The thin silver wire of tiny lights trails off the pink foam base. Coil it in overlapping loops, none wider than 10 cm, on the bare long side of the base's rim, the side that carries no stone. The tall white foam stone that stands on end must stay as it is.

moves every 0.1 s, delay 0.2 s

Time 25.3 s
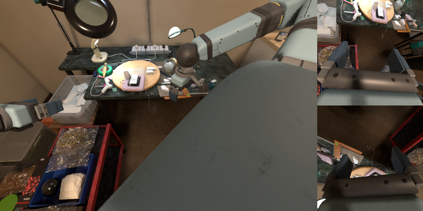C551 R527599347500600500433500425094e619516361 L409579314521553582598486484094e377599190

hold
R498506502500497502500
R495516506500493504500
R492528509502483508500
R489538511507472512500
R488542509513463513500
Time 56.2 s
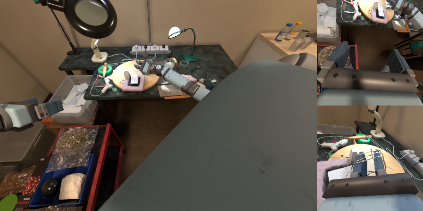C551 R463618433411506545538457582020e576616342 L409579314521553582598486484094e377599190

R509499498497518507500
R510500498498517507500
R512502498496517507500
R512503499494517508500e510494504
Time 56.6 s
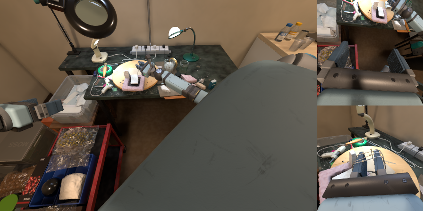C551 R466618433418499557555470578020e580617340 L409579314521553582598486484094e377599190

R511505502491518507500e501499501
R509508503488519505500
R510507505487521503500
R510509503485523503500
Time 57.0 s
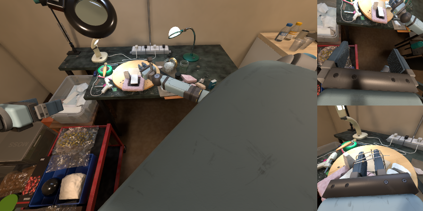C551 R472620432439497579578486560020e584614342 L409578314521553582598486484094e377599190

R508509501483523504500
R506509501482523506500
R506509502482524508500
R506510501482525509500e463513491
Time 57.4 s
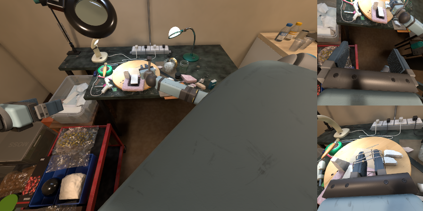C551 R476623434468515593595501533020e578616341 L409578314521553582598486484094e377599190

R506510500482525511500e461511492
R506511499482526513500e453514484
R507512499482527514500e440517472
R506512498483527516500e431514467
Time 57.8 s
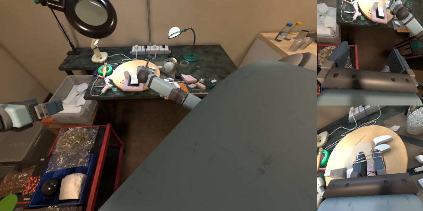C551 R478627434495536593599517499020e563622337 L409579314521553582598486484094e377599190

R506514496484528518500e440505476
R505514495487529519500e446498482
R504512495490528519500e450495483
R502510493492525518500
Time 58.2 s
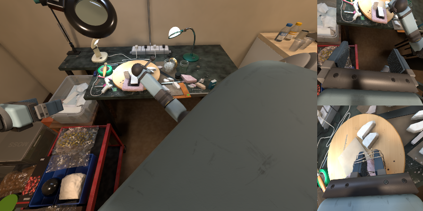C551 R481633433520565574579533449020e537627326 L409579314521553582598486484094e377599190

R500507493494519514500
R499504494496513510500
R499502497498507506500
R499500499
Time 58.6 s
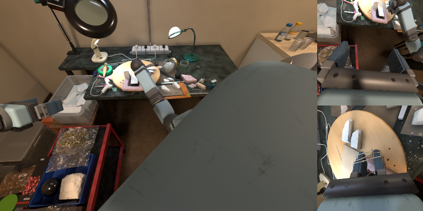C551 R482638430525580555545541421020e520625321 L409579314521553582598486484094e377599190

hold
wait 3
R501500500
hold
R501500501
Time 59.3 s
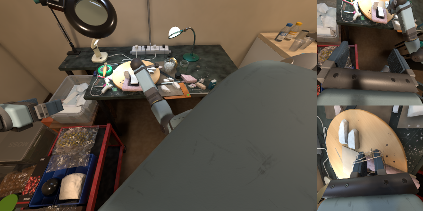C551 R482638429524582552538542418020e517624320 L409578314521553582598486484094e377599190

hold
R500500500
hold
R499501498499503502500
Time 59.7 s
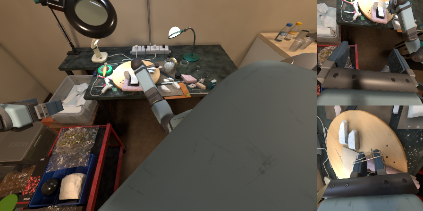C551 R482638429524582552538542418020e517624320 L409578314521553582598486484094e377599190

R497502496498506505500
R494501492496511510500
R491501489494516515500e474492490
R487501487493518518500e466488486
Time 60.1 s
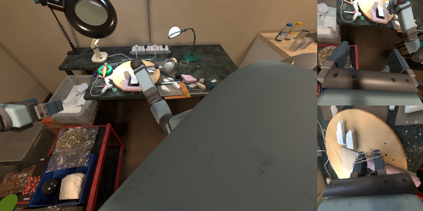C551 R481639428522584549530542414020e516624319 L409578314521553582598486484094e377599190

R485501487493519518500
R487501489494517516500
R490501493495513512500
R493501496497508507500
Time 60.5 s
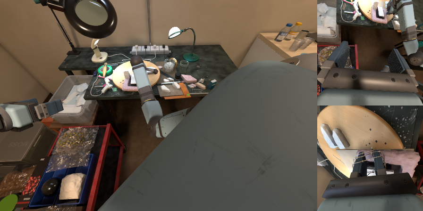C551 R476639423510593535495536407020e503620314 L409579314521553582598486484094e377599190

R497501499499504503500
hold
hold
hold
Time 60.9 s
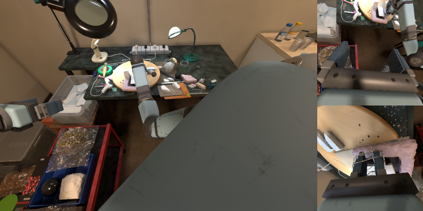C551 R473640421505595531481531407020e498617313 L409579314521553582598486484094e377599190

R500500499499509503500
R501500499499520506500
R500500498499529508500e487491498
R500501497498535510500
R500501497498537511500
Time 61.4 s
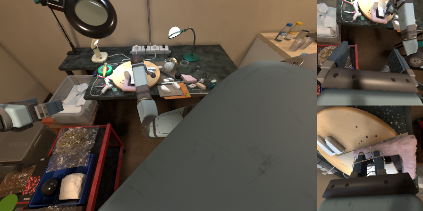C551 R473640421505595529467529410020e495615312 L409579314521553582598486484094e377599190

R500501498498537510500e484488499
R500501498498532507500
R501501499498524505500
R500500499499513503500
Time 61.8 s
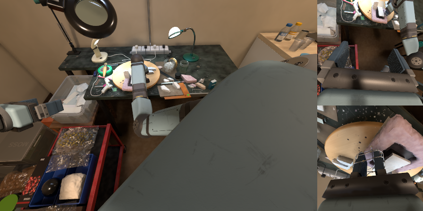C551 R473640420504597524421518441020e488610311 L409579314521553582598486484094e377599190

hold
hold
R500500500500500500500
hold
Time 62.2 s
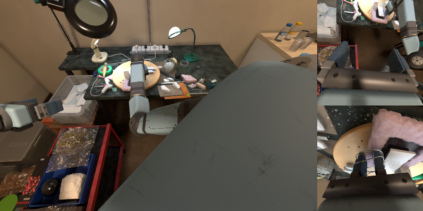C551 R474640419505598521409513461020e486608311 L409578314521553582598486484094e377599190

R500499500500498500490
R500498500500486497500
R500498500499474494500e511509503
R500498500498468493500
R499498500499465492500
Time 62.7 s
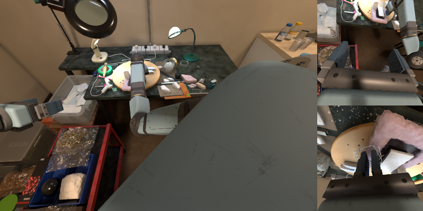C551 R474640419505598522416515448010e486608311 L409578314521553582598486484094e377599190

R499497500499462492500e516511505
R499497499498458491500
R500497500498455490503e520511508
R499497500498453489503e512506504
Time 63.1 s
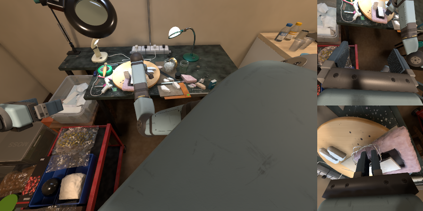C551 R473639419505597522459522412010e492613313 L409578314521553582598486484094e377599190

R499496500498451489503e502501501
R498496499498450489497e502501501
R499496500498451489500e502501500
R500497500498452489496e499499500
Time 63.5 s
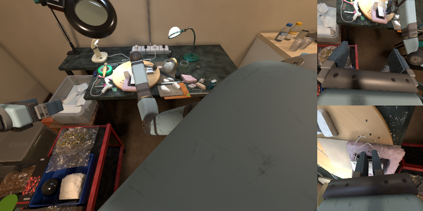C551 R473637419505597523522521405013e497616315 L409579314521553582598486484094e377599190

R499497500498454489500e500500500
R499497500499457489500e498499499
R499497500499460490500
R499497499498464491500e499500500
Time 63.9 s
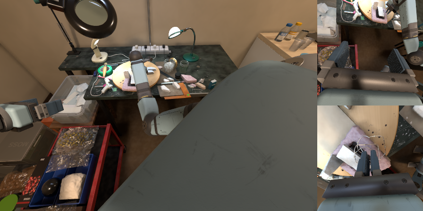C551 R472636419505597523587507452007e498616315 L409579314521553582598486484094e377599190

R500498500498467492500e498500499
R499497500499470493500e495498498
R500498500500482496500
R500499500500494499500
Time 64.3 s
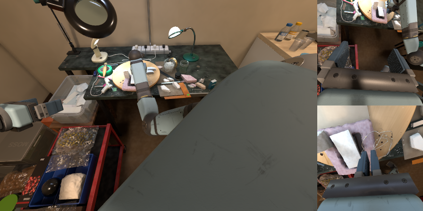C551 R472634419505597524600494504007e497615315 L409578314521553582598486484094e377599190

hold
hold
hold
hold
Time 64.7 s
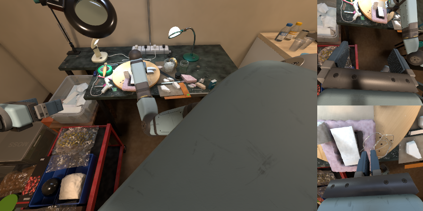C551 R472634419504597524599492515007e497615315 L409578314521553582598486484094e377599190

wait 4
R503493499
R507487499501501500506
R512489499504504501500
R515495498508507502510
R517500498510509503500
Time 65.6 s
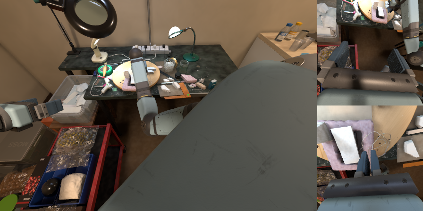C551 R474631419505597525599492514010e497615315 L409578314521553582598486484094e377599190

R517501498511509503507
R518502497511509503500
R517502497511509503503
R513501498509508503500
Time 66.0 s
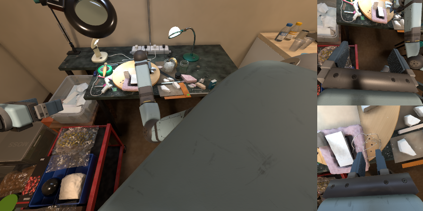C551 R481630418504593538600495501027e499619308 L409578314521553582598486484094e377599190

R509501499506506502500
R505501499
hold
hold
